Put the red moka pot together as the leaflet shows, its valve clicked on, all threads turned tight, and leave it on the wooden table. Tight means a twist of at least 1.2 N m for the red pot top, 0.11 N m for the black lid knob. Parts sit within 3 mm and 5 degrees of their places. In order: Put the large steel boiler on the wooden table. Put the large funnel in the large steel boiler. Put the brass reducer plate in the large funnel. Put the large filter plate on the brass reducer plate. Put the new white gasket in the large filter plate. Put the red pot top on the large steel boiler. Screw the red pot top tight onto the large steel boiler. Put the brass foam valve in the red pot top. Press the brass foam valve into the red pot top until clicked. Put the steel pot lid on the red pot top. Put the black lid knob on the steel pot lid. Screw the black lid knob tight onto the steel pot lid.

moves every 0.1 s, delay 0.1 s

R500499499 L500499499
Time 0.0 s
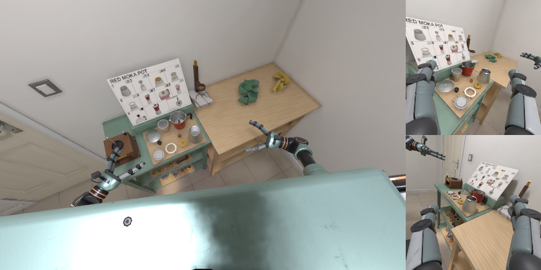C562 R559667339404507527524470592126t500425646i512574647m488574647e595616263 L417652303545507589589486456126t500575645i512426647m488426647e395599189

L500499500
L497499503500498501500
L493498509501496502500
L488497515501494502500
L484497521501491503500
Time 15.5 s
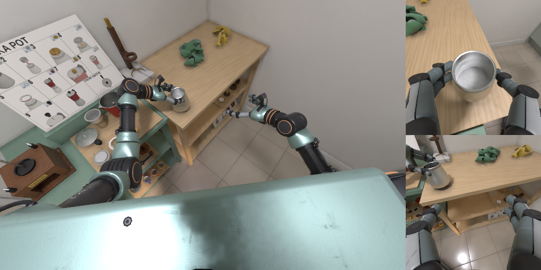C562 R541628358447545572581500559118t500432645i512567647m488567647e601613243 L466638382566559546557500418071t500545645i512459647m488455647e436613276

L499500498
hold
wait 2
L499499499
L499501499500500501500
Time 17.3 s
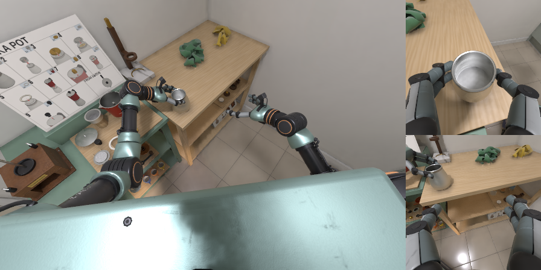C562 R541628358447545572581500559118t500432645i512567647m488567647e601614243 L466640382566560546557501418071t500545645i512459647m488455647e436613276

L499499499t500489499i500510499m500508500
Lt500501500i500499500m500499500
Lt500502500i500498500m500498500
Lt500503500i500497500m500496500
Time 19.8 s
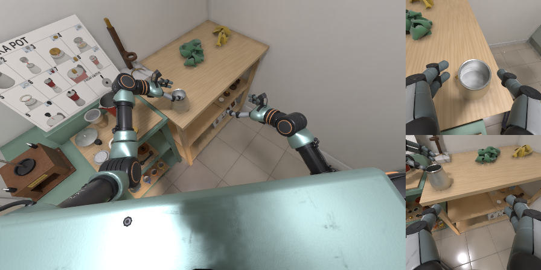C562 R540628358447545572581500559118t500432645i512567647m488567647e601614243 L462630381565559548559502419087t500552645i512448647m488448647e434613275

L455489483504490501500t500499500i500501500m500501500
L450489481503489502500t500494500i500507500m500507500
L447489480501488504500t500503500i500501500m500501500
L444489479499486505500m500499500
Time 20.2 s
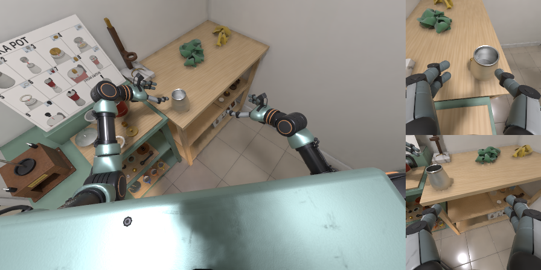C562 R541628358447545572581500559118t500432645i512567647m488567647e601613243 L441626373554558561571508430079t500547646i512452647m488452647e417618261

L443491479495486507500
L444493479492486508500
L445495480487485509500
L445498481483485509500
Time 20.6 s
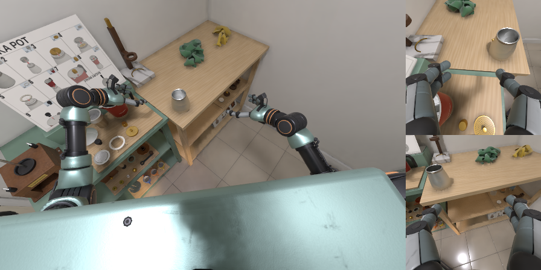C562 R541628358447545572581500559118t500432645i512567647m488567647e602614243 L419623366536567565582511444083t500551646i512451647m488450647e403615254

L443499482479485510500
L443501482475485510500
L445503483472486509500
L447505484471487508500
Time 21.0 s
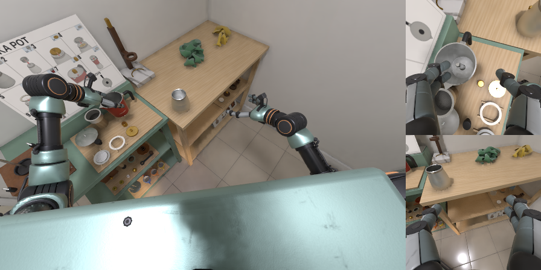C562 R541628358447545572581500559118t500432645i512567647m488567647e601614243 L391624356510590543592508462083t500551646i512451647m488450647e393605262

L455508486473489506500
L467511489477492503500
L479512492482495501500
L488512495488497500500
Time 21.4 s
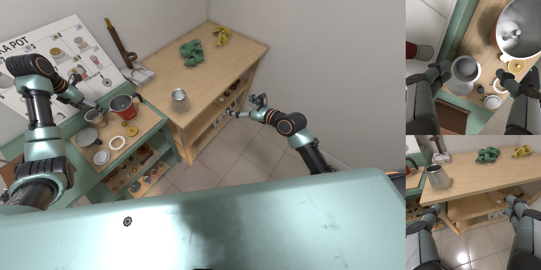C562 R541628358447545572581500559118t500432645i512567647m488567647e601614243 L374627350500599512596503474083t500551646i512451647m488450647e394598272

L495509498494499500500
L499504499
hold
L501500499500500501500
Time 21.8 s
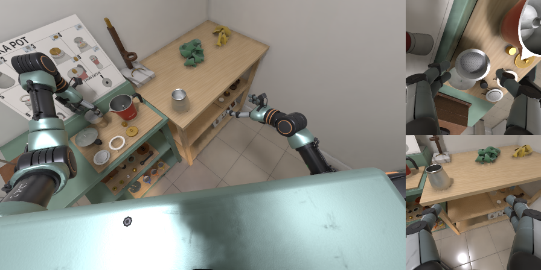C562 R541628358447545572581500559118t500432645i512567647m488567647e602614243 L370631349501600500597499476083t500551646i512451647m488450647e395596277

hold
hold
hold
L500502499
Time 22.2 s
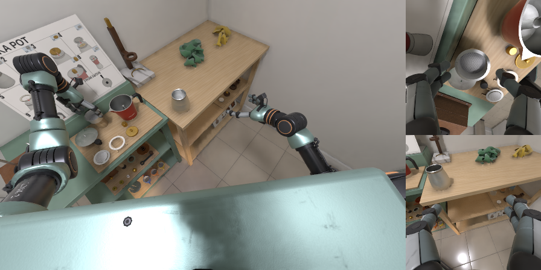C562 R541628358447545572581500559118t500432645i512567647m488567647e602614243 L370632349500600500597500476083t500551646i512451647m488450647e396596277

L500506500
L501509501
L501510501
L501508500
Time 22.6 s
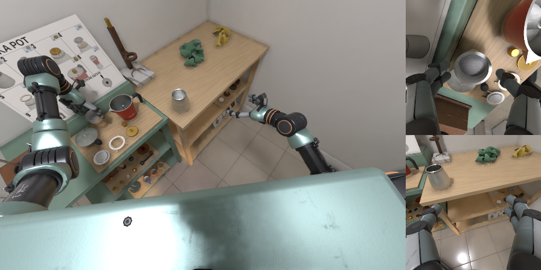C562 R541628358447545572581500559118t500432645i512567647m488567647e602614243 L370635350500600500597500476083t500551646i512451647m488450647e396596277

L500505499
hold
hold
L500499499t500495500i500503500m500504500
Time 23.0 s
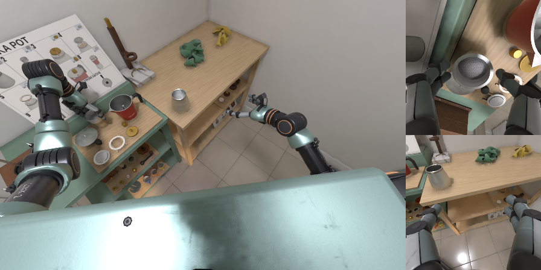C562 R541628358447545572581500559118t500432645i512567647m488567647e602614243 L370637350500600500597500476083t500551646i512451647m488450647e397597277

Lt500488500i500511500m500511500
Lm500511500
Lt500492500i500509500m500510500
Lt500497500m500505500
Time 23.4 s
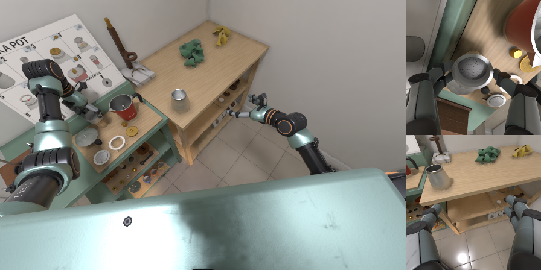C562 R541628358447545572581500559118t500432645i512567647m488567647e602614243 L370637350500600500597500476063t500540646i512460647m488460647e397597277

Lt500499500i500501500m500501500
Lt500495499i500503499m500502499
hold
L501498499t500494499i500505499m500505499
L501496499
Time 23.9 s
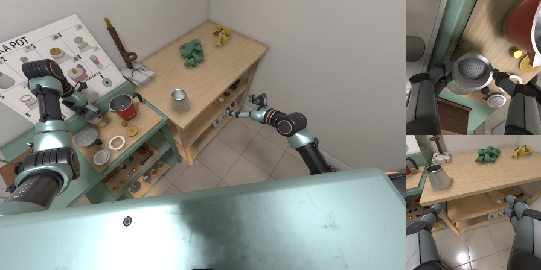C562 R541628358447545572581500559118t500432645i512567647m488567647e602614243 L370637350500600500597500476062t500540645i512461647m488460646e397597277

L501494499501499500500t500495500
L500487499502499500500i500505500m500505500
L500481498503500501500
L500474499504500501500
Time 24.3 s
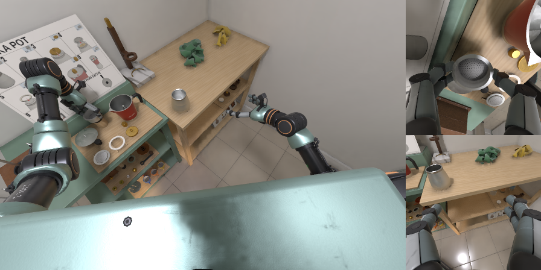C562 R541628358447545572581500559118t500432645i512567647m488567647e602614243 L370635350500600501597500477061t500539645i512461646m488461646e396597276

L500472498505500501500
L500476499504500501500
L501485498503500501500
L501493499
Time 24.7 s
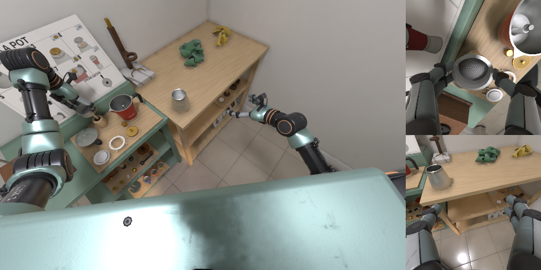C562 R541628358447545572581500559118t500432645i512567647m488567647e602614243 L370624350498600507597504477061t500540646i512462647m488461646e393596275

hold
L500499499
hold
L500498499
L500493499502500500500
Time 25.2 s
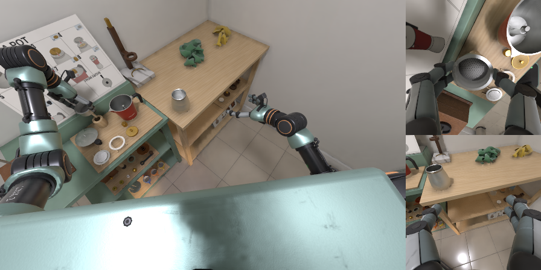C562 R541628358447545572581500559118t500432645i512567647m488567647e602614243 L370623350498600509597504477061t500540646i512462647m488461646e393596274

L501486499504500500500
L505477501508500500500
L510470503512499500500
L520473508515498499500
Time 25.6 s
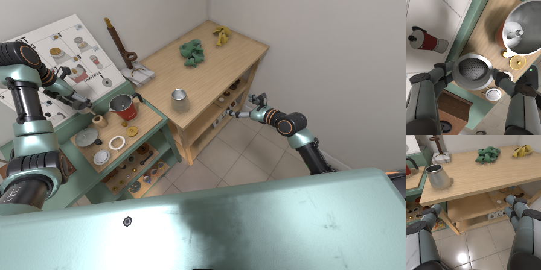C562 R541628358447545572581500559118t500432645i512567647m488567647e602614243 L371617350497599515597506478061t500540646i512462647m488461646e391595273

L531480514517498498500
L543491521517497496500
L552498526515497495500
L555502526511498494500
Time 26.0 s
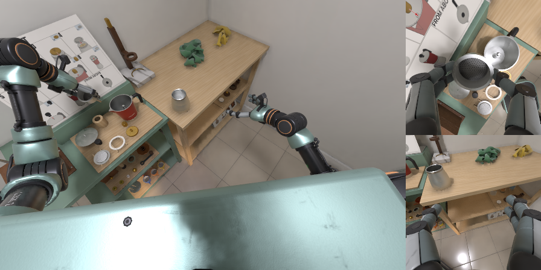C562 R541628358447545572581500559118t500432645i512567647m488567647e602614243 L387609359500591541598508484061t500540646i512462647m488461646e397602271

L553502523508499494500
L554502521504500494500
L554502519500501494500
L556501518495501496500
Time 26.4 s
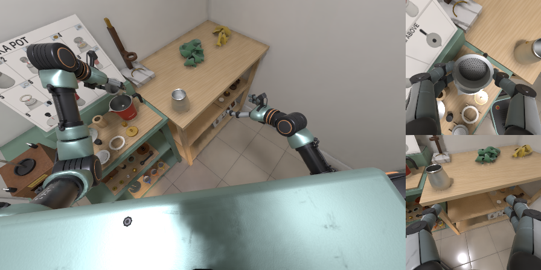C562 R541628358447545572581500559118t500432645i512567647m488567647e601614243 L410610369507587549599501485061t500540646i512462647m488461646e416607279

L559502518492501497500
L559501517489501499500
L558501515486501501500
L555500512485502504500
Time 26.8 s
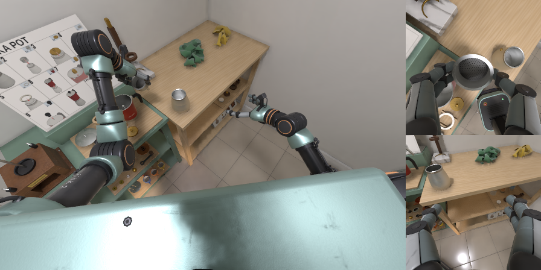C562 R541628358447545572581500559118t500432645i512567647m488567647e601614243 L435612377510593536599495484061t500540646i512462647m488461646e439599292

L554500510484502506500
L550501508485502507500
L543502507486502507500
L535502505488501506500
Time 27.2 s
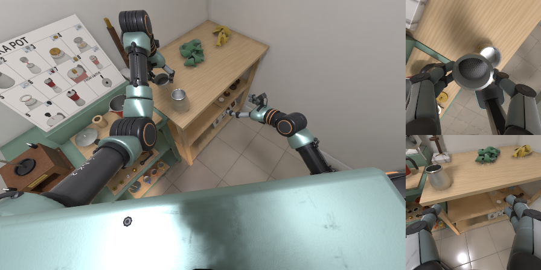C562 R540628358447545572581500559118t500432645i512567647m488567647e601614243 L458613381502599513598500482061t500540646i512462647m488461646e454582301

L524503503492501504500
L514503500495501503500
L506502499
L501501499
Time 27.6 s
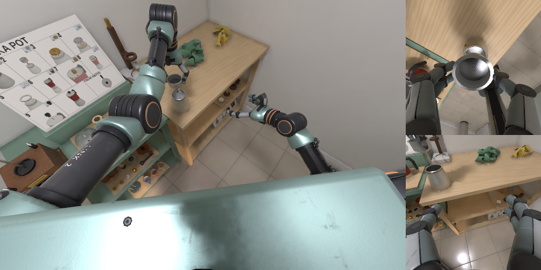C562 R540628358447545572581500559118t500432645i512567647m488567647e601613243 L467614383496600501598504480061t500540646i512462647m488461646e457572305

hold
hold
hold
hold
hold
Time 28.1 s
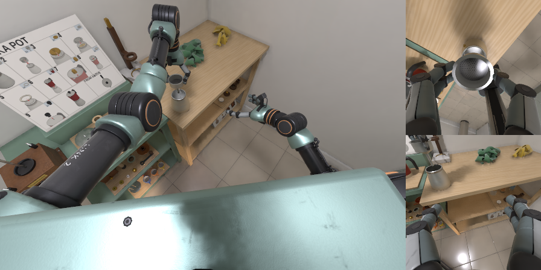C562 R540628358447545572581500559118t500432645i512567647m488567647e601613243 L467615383496600501598504480061t500540646i512462647m488461646e457572305

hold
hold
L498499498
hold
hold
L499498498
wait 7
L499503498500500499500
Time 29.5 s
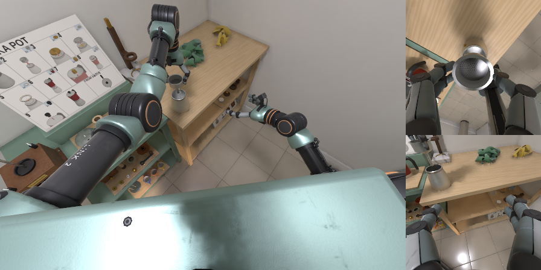C562 R540628358447545572581500559118t500432645i512567647m488567647e601613243 L467615383496600501598504481061t500540646i512462647m488461646e457572305

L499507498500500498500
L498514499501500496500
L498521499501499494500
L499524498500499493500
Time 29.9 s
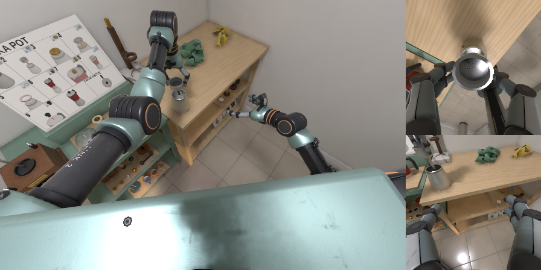C562 R540628358447545572581500559118t500432645i512567647m488567647e601613243 L467621383501600502598499481061t500540646i512462647m488461646e455576304

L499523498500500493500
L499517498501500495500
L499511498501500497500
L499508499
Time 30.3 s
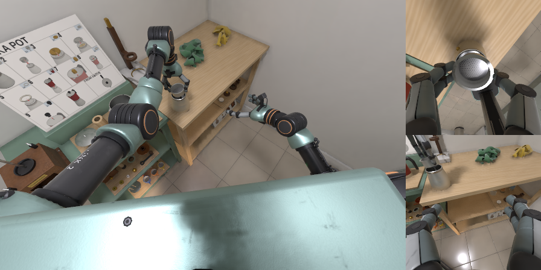C562 R541628358447545572581500559118t500432645i512567647m488567647e601613243 L467629383509600502598491481061t500540646i512462647m488461646e453580302

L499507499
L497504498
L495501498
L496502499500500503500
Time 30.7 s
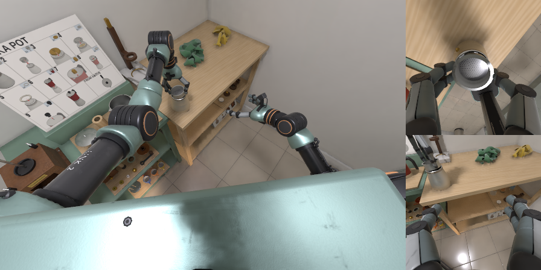C562 R540628358447545572581500559118t500432645i512567647m488567647e601613243 L466631383509600502598491481061t500540646i512462647m488461646e453581302

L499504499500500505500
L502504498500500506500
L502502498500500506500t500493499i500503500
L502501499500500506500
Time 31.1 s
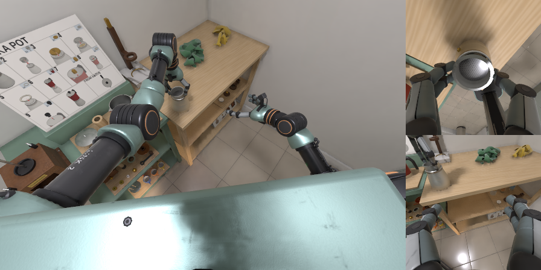C562 R540628358447545572581500559118t500432645i512567647m488567647e601613243 L467634383501600502598499481061t500540646i512462647m488461646e455579303

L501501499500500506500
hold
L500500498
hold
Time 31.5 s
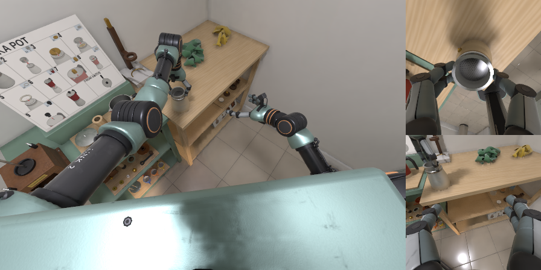C562 R540628358447545572581500559118t500432645i512567647m488567647e601614243 L467634383496600501598505481060t500539645i512462647m488461646e456577303

hold
Lt500496500m500504500
Lt500499500i500501500m500501500
L499500498t500501500i500499500m500499500
Lt500502500i500498500m500498500
Lt500503500i500496500m500497500
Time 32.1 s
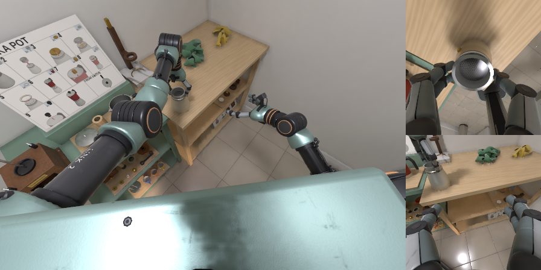C562 R540628358447545572581500559118t500432645i512567647m488567647e601614243 L467634383496600501598504481063t500540645i512460647m488459647e456577303

Lt500504500i500495500m500496500
Lt500506500i500495500m500495500
Lt500506500
Lt500504500m500498500
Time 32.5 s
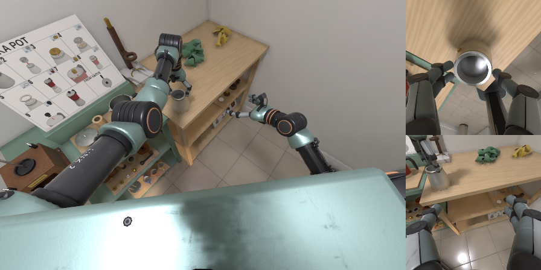C562 R540628358447545572581500559118t500432645i512567647m488567647e601613243 L467634383496600501598505481074t500546645i512455647m488455647e456577303

Lt500501500
Lt500502500i500497500m500498500
L499493499
L499487499m500498500
L499485498
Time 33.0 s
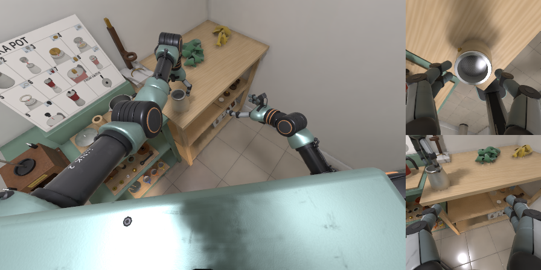C562 R540628358447545572581500559118t500432645i512567647m488567647e601613243 L467632383496600501598505481079t500549645i512453647m488453647e457577303

L499488498
L499492498
hold
hold
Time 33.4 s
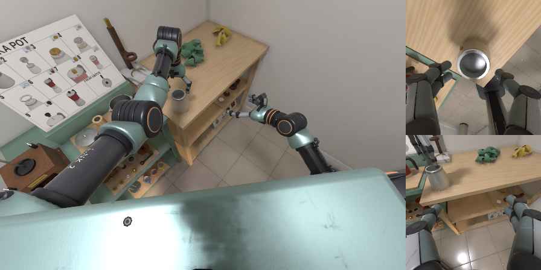C562 R540628358447545572581500559118t500432645i512567647m488567647e601613243 L467629383496600502598505481080t500549645i512452647m488452647e457577303

hold
hold
L492499497502498499500t500490500i500508500m500508500
L484499495504496498500t500487500i500511500m500512500
L473499491506493496500i500511500m500512500
